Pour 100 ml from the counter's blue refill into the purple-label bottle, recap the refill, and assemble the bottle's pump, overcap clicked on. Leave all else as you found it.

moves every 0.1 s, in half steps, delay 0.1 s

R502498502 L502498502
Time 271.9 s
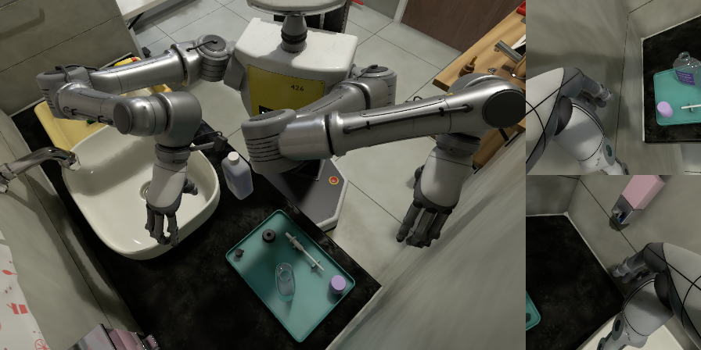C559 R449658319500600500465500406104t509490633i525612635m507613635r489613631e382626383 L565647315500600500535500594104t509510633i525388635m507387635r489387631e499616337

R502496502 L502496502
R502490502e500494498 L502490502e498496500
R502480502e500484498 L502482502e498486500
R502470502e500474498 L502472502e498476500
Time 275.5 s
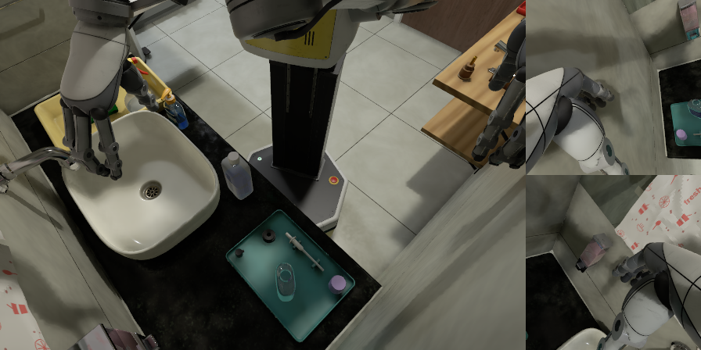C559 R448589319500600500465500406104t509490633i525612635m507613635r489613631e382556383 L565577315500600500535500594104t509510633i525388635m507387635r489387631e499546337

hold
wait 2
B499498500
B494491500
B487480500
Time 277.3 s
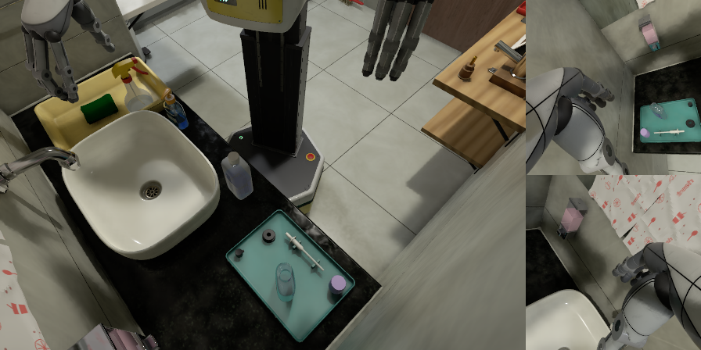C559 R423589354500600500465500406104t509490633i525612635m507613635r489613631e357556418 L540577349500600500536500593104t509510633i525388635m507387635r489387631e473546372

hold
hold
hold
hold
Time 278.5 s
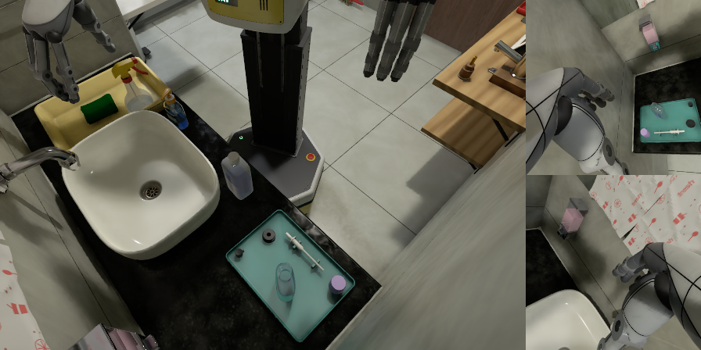C559 R423588354500600500465500406104t509490633i525612635m507613635r488590631e357556418 L539577350500600500536500593104t509510633i525388635m507387635r489387631e473546372

Rr502482458
hold
Rr501499493
Rt500503501i500498501m500499500r500500495
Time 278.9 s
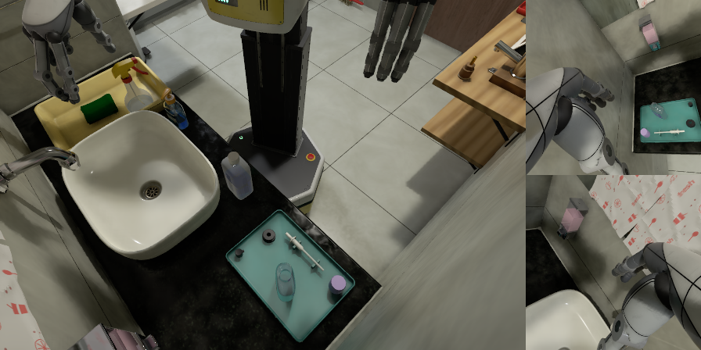C559 R423588354500600500465500406104t509490633i526612635m507613635r489543576e357556418 L539577350500600500536500593104t509510633i525388635m507387635r489387631e473546372

Rt501507501i500495501m500495500r500501496 L498498492500498506500
Rt502510501i500491501m500492500 L495496480499496514500e504490500
Rt502511500i500492499m500490500 L492492462499492524500e510474505
Rt501509499i500497498m500489500 L489490449498490532500e513458511
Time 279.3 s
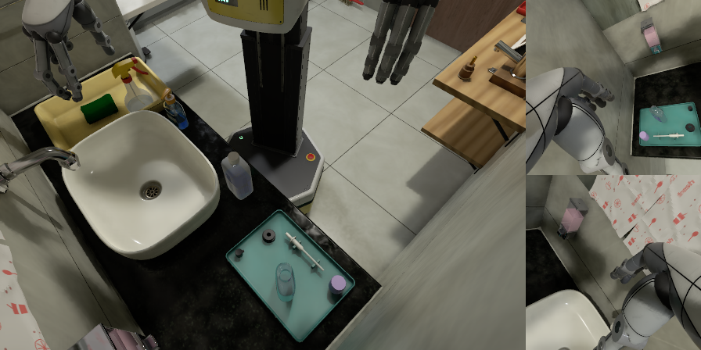C559 R423588354500600500465500406089t510499634i525602638m506606635r490544571e357556418 L538577347493600500534502594104t509510633i525388635m507387635r489387631e475543373

Rt501509500m500489500 L485490443498488536500e517452513
R504498502t501509500i500497499m500489500 L483490439496488536500e520460507
R512504505500496500500t502510500i500493500m500489500 L483490439496488536500e522464503
R526516509500490500500t502510500i500490500m500489500 L483490439496488536500e524470499
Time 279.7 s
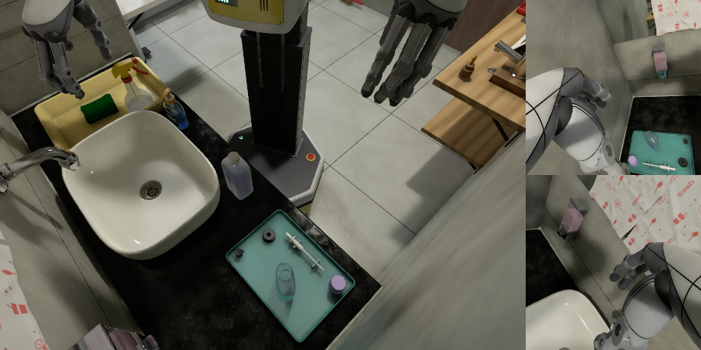C559 R423589354500600500465500406069t512510634i525598635m506593635r490544571e357556418 L534575334469595498524510596104t509510633i525388635m507387635r489387631e479534374

R545536514500482500500t502510500i500489500m500489500 L483490439496486538500e526468499
R561558517500474500500i500489500m500495500 L485492439496486538500e530462504
R565574519500470500500t500502500i500489500m500495500 L483492441496488538500e535450512
R565584519500470500500t500502500i500495500 L483492441498488536500e541446514
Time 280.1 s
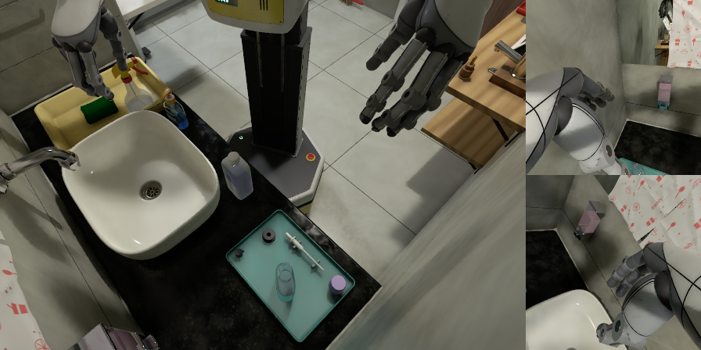C559 R433598357500600500479500402046t514521634i525585636m506582635r490544571e359562413 L529573320445583493512516598104t509510633i525388635m507387635r489387631e486525375

R563586519498470500500t500499500i500499500m500499500 L481490441498486536500e538460506
R561588519500468498500t500506499i500498499m500497499r500500499 L481490441496486536500
R559588517500468498500t500499500i500499500m501500500r499500500 L479492441496486536500
R559590517500470498500t500502500i500498500m500498500 L479494439496486538500
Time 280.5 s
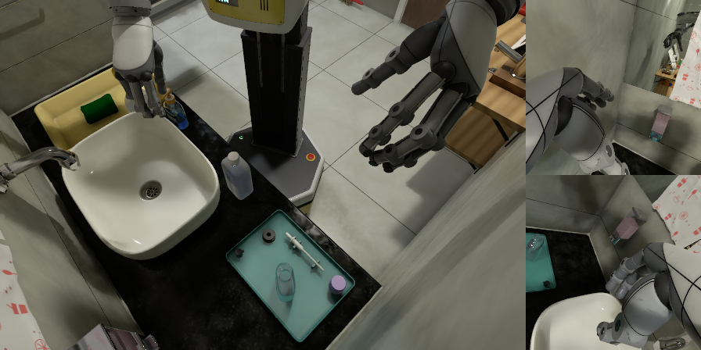C559 R446616360500600500502500400040t514523634i525580635m506578635r490544571e362573407 L524570307426566487500519598104t509510633i525388635m507387635r489387631e493519374

R557588517500470498500t500499500m500501500r500500501 L479494441498486538500
R557590519500470498500m500501500 L481494441498486538500e521502483
R557590519498470500500 L481494443498486536500e521502483
R557592517498470500500 L479494443496486536500e519506483
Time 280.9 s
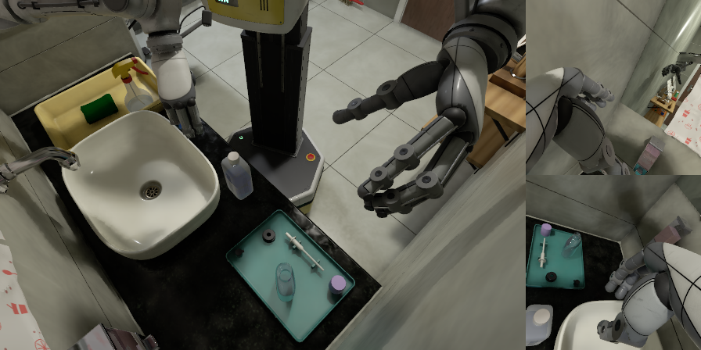C559 R458636363500600500523500403040t514523634i525579635m507579635r489544572e367586403 L519568294413544480486517597104t509510633i525388635m507387635r489387631e498519371

R555592517500470498500 L479496441498486536500
R549590515500472498500 L477496443498486536500e503522480
R537572512498476498500 L480494455498488530500e493528482
R528552509498482498500 L487496471499492520500e487528485
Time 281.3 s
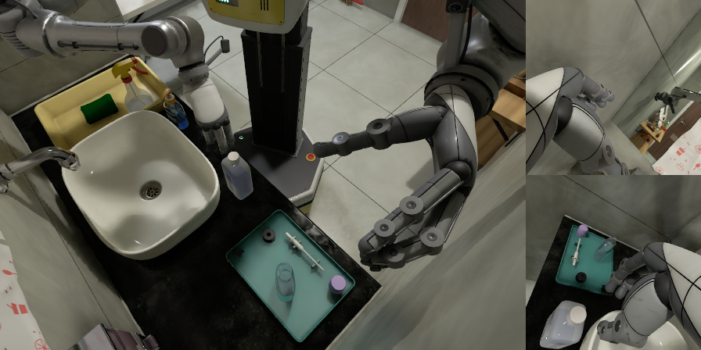C559 R469655366500600500543500410041t514522634i525579635m507579635r489544572e372599400 L514567281406521472474513596104t509510633i525388635m507387635r489387631e499522368

R514526507 L493496488499496510500
R504508504500498500500
R500500504 L500498504498498502500
hold
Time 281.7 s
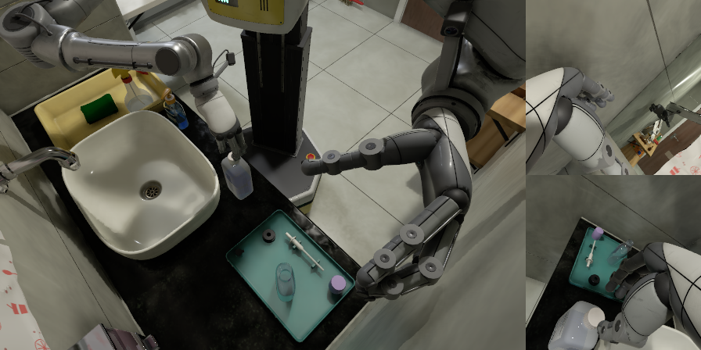C559 R472660367500600500548500412041t514522634i525579635m507579635r489544572e373601400 L513566277406514469471512595104t509510633i525388635m507387635r489387631e499524367

hold
hold
hold
hold
R500496504 L498496506
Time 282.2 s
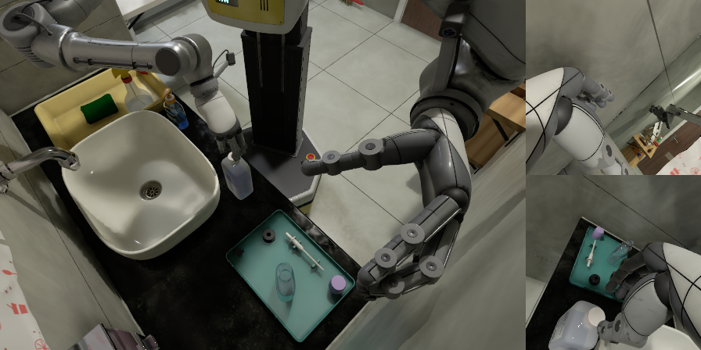C559 R472660367500600500548500412041t514522634i525579635m507579635r489544572e373601400 L513566277406514469470512595104t509510633i525388635m507387635r489387631e499524367

hold
hold
hold
hold
L502498502e467542488
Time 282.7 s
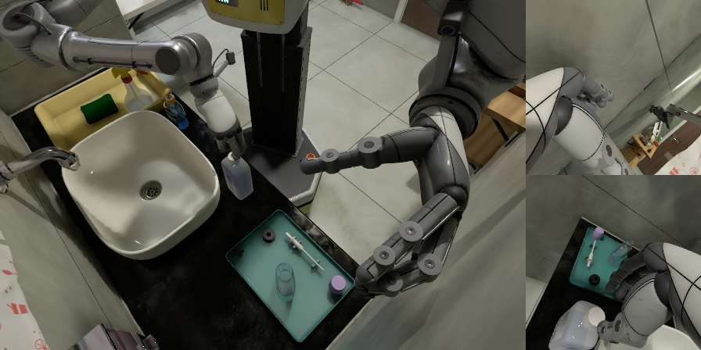C559 R472660367500600500548500412041t514522634i525579635m507579635r489544572e373601400 L512566278406514469470512595104t509510633i525388635m507387635r489387631e498524367

Le435586479
Le425612476
L496498502500500500500e435620477
L498498504e447624479
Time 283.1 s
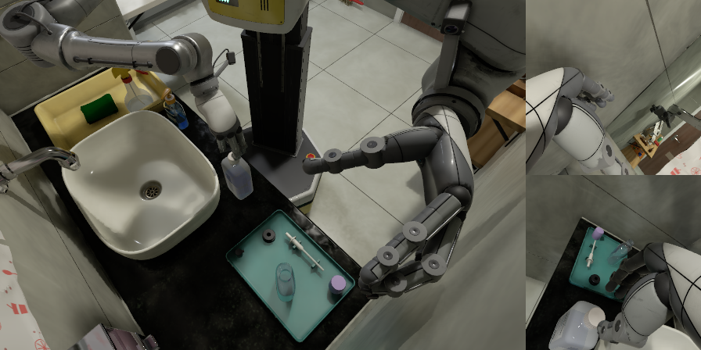C559 R472660367500600500548500412041t514522634i525579635m507579635r489544572e373601400 L513566278406515469470512595104t509510633i525388635m506387635r489387631e485543363

R500498504 Le461626480
Le477630479
Le487632481
Le497632486
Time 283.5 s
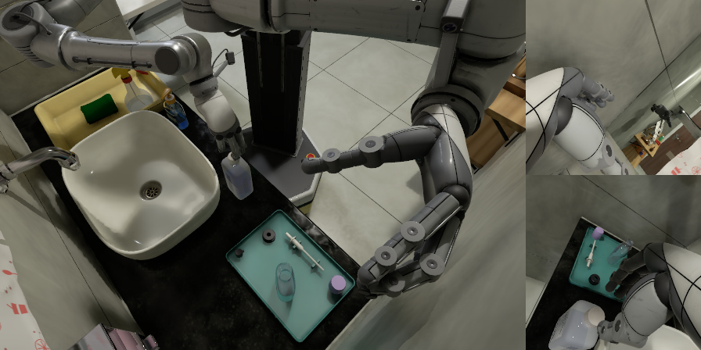C559 R472660367500600500548500412041t514522634i525579635m507579635r489544572e373601400 L513566278406515468470512595104t509510633i525388635m506387635r489387631e480562360

Le509628486
Le523630487
Le533626490
Le547626490
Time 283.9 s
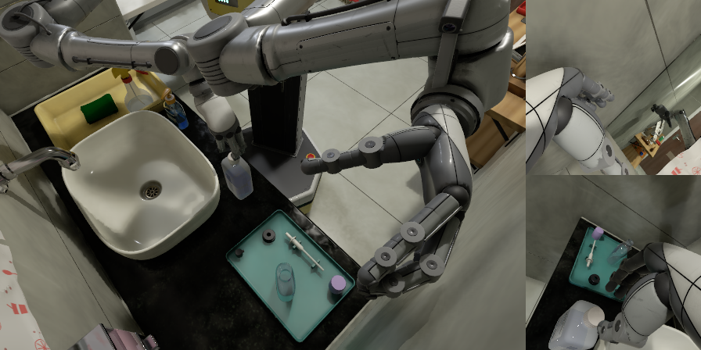C559 R472659367500600500548500412041t514522634i525579635m507579635r489544572e373601400 L513566277406515468470512595104t509510633i525388635m506387635r489387631e481588357

Le556622493
Le568616496
Le582610496
L500498504e580596500
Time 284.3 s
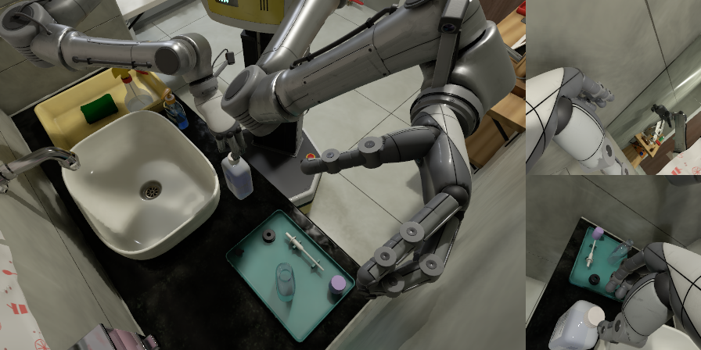C559 R472660367500600500548500412041t514522634i525579635m507579635r489544572e373601400 L513566278406515468470512595104t509510633i525388635m506387635r489387631e493612356

Le552556501
hold
hold
hold
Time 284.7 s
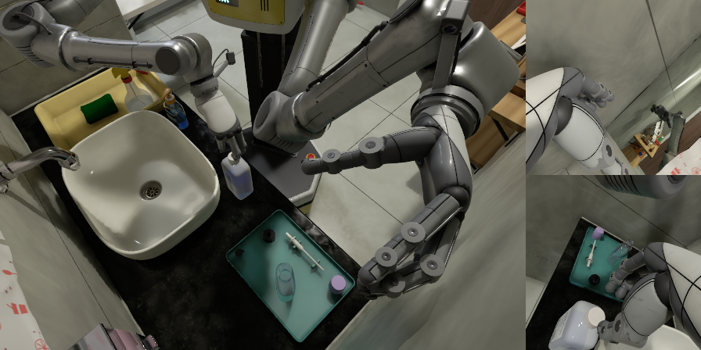C559 R472660367500600500548500412041t514522634i525579635m507579635r489544572e373601400 L513566278406514468470512595104t509510633i525388635m506387635r489387631e504625355

R500508502
R500518502
R498532502
R498540500
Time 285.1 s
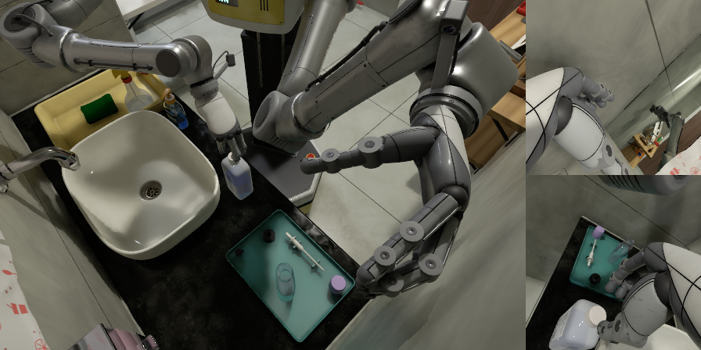C559 R472662367500600500548500412041t514522634i525579635m507579635r489544572e373603401 L513566278406514468470512595104t509510633i525388635m506387635r489387631e504625355

R498544500 L498498504
R500540502
R500530504
R500520504
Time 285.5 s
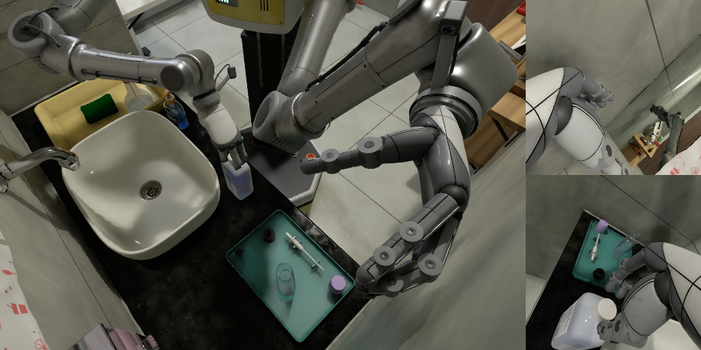C559 R472671367500600500548500412041t514522634i525579635m507579635r489544572e374609402 L512566278406514468470512595104t509510633i525388635m506387635r489387631e503625355

R500510502
hold
hold
hold
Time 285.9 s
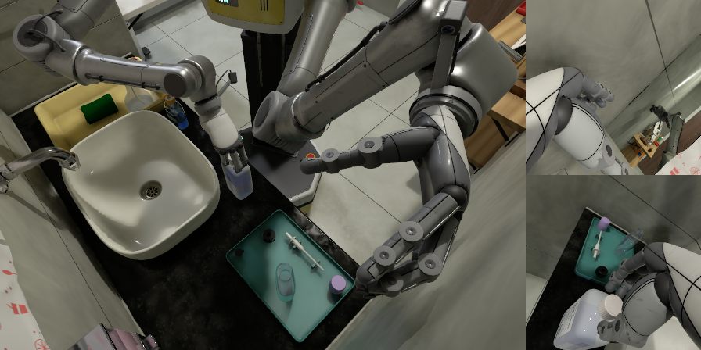C559 R472674367500600500548500412041t514522634i525579635m507579635r489544572e374610402 L512566278406514468470512595104t509510633i525388635m506387635r489387631e503625355

Rt500502500i500497500m500497500 L499514516500504498500t500497501i500503501m500503500r500503500e518524507
Rt501506500i500493500m500493500 L500532530500508496500t501495501i500505501m500505500r500505500e537552514
Rt501509500i500490500m500490500 L502556546502512492500m500505500r500505500e559580525
Rt502510501i500489500m500489500 L501572560505516490500t501496500i500503500m500505500r500505500e580598538
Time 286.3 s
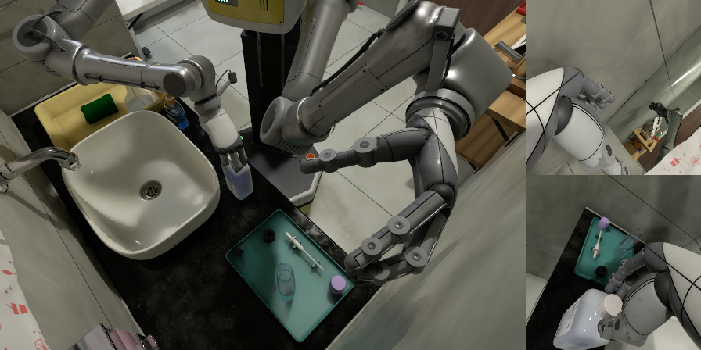C559 R471674367500600500548500412029t515527634i525573635m507573635r489544572e374610402 L512573283405517473475512596097t509505634i525393636m506392635r489391631e510634358

Rt501508501i500495500m500495500 L500582568505518490500t501497499i500503499m500505500r500504500e595604551
Rt500499500i500500499m500500499 L498584570503520490500r500503500e603602559
Rt501516494i499494497m499493496r500500498 L496586570503520490500t500496500i500501500e609594568
Rt503530488i498486495m499486494r500500497 L494586570505520488500t500499500i500501500e608580574
